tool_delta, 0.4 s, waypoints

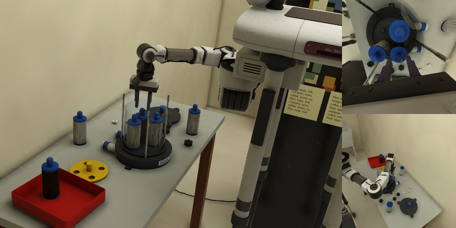R -54 675 1462, -1 100 1, -99 -1 14, 38. Base. Camera 880, 4 43 90, 100 -9 0

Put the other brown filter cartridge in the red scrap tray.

R500500526500500500462
